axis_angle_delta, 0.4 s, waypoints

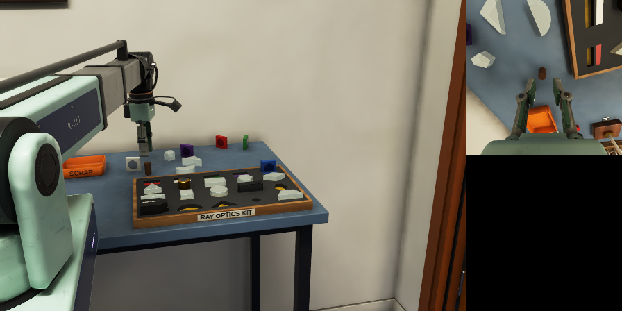R 246 711 78, 0 -1 -100, -26 -96 0, 32. Base. Camera 235 -493 462, 20 92 -33, 98 -21 -2

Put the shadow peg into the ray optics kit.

position: 0.1 0.4 -4.4; rotation: 0.71 -0.11 -0.69 0.2
base: 0.0 0.0 0.0
